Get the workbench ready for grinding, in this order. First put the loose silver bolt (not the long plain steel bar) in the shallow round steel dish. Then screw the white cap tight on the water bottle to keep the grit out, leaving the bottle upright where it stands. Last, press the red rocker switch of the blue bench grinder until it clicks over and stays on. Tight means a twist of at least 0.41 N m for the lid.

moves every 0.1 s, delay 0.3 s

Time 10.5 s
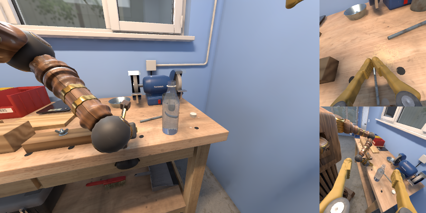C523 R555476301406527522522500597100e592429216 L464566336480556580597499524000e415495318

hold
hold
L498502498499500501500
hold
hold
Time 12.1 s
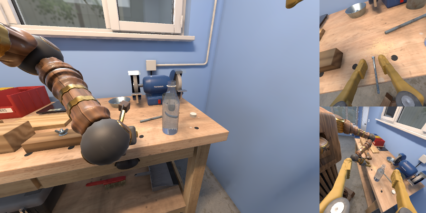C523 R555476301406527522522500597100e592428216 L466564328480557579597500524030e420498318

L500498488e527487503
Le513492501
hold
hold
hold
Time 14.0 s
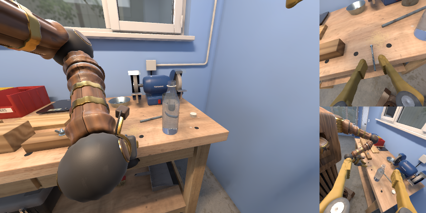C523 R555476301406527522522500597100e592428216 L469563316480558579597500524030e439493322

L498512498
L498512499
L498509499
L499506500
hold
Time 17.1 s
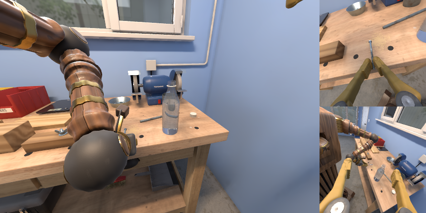C523 R555476301406527522522500597100e592428216 L467562320480558579597500524004e435490322

L471492566497501499500
L469496567497501499500
L469497567496502499500
L468498567496502499500
L468498568496502499500
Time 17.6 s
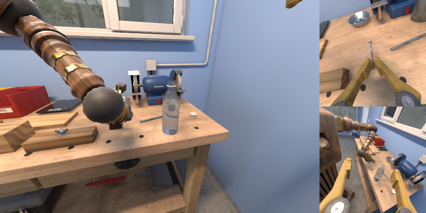C523 R555476301406527522522500597100e592428216 L459554344481559578597500524004e412474318

L467498568497502499500
L467498568497502499500
L467498567497501499500
L467497566496501499500
L469497563496501500500
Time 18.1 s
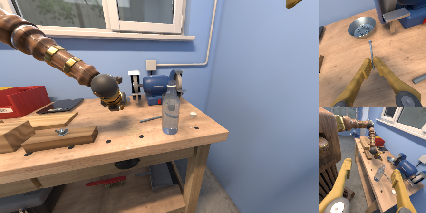C523 R555476301406527522522500597100e592428216 L448554369483564575598500522004e397471310

L472497558497501500500
L478498545498501500500
L484497532
L491498517
L495498506500500500500
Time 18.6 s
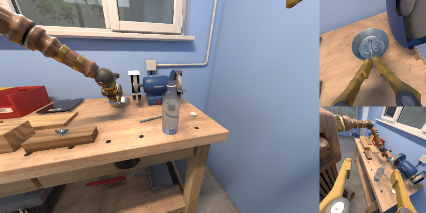C523 R555476301406527522523500597100e592428216 L434554398485568571598501520004e398470311

hold
hold
hold
L498502498
L499505498
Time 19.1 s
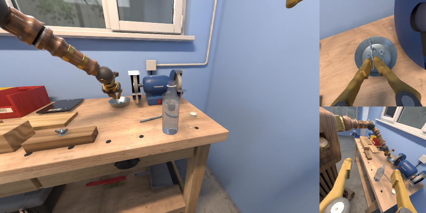C523 R555476301406527522523500597100e592428216 L431553407486569571598500519004e402471313

L499511500499500500500
L500516501
L500520501
L500520500
L500517499
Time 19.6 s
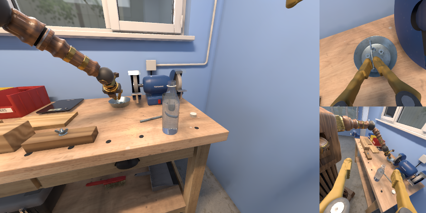C523 R555476301406527522522500597100e592428216 L431555408486569571598500519004e403471314

L499513498
L499508497
L498505497
hold
L497500497500500501518
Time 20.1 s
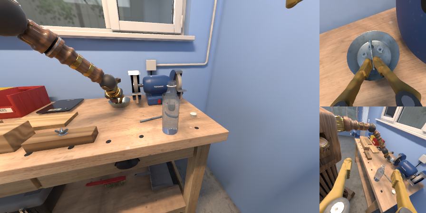C523 R555476301406527522522500597100e592428216 L432562409487570570598500519004e407475316

hold
hold
hold
hold
hold
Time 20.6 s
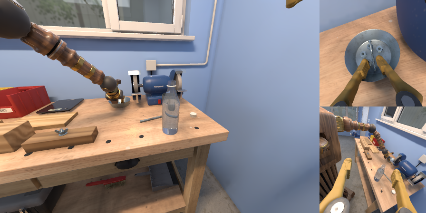C523 R555476301406527522522500597100e592428216 L432564410486569571598500519024e408476316

hold
hold
hold
L498499497
hold
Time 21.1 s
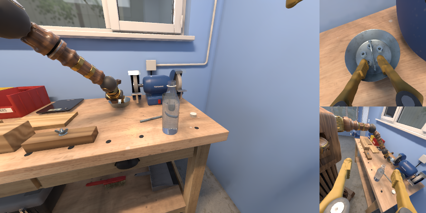C523 R555476301406527522522500597100e592428216 L432564410486569571598500519024e408476316

hold
hold
L499494493
L500488490
L501477483500500500500
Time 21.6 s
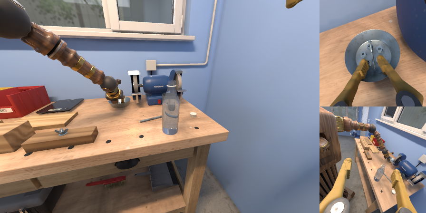C523 R555476301406527522522500597100e592428216 L432564410486569571598500519024e408476316

L503468477500501500500
L507464470501504500500
L511465466501508500500
L517472462502513500500
L522479460502518500503
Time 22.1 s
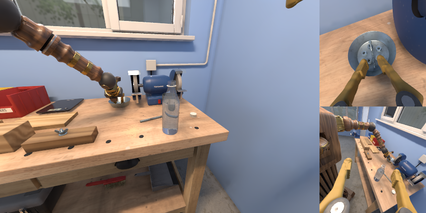C523 R555476301406527521522500597100e592428216 L433558406487569571598500518024e404473314

L525485458503522500500
L527488458503524500500
L528490459504525500500
L530490462503525500504
L533492469503524500500
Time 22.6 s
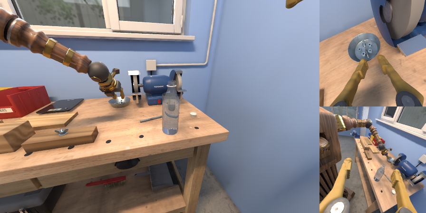C523 R555476301406527521522500597100e592428216 L441548392500567574600500500027e390470305

L537493476502524499504
L541496484502524499500
L545497489502525499503
L546498493502525499500
L547498494501525498504
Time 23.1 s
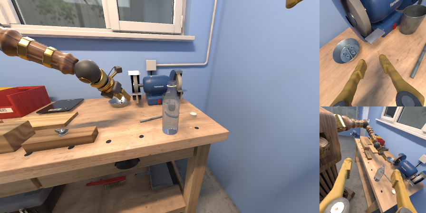C523 R555476301406527521522500597100e592428216 L454545379525564573594500467035e382474299

L547497494501525498500
L547498494501525498500
L549499494502525499500
L551501496502524499504
L554503498501524499500
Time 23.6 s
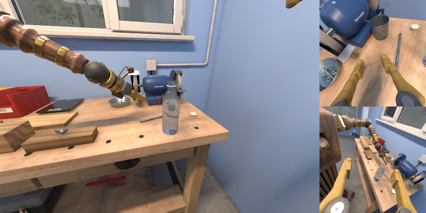C523 R555476301406527522523500597100e592428216 L474544376550562561578500437042e389469305

L557506500501524499500
L560508501500525499500
L561509502500524499504
L562510501500523499500
L562511499501521499500e579528518
